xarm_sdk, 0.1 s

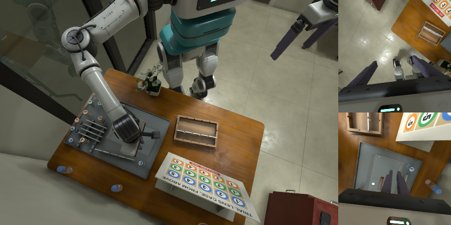R 470 -474 101, 1 1 -100, 81 -58 0, 16. L 420 133 380, 0 0 -100, 0 -100 0, 128. Base. Camera 652 -419 852, -34 15 -93, 38 93 1
right.set_servo_cartesian([469.7, -473.8, 101.4, -179.9, -0.8, 54.4])
right.set_gripper_position(104)
left.set_servo_cartesian([419.7, 133.2, 379.9, 179.9, 0.0, 0.1])
left.set_gripper_position(850)
base.move(0.0, 0.0, 0.0)

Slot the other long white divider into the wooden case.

right.set_servo_cartesian([462.0, -526.4, 101.4, -180.2, -0.3, 53.6])
left.set_servo_cartesian([419.7, 133.2, 379.8, 180.0, 0.0, 0.1])
base.move(-0.1, 0.0, 0.0)
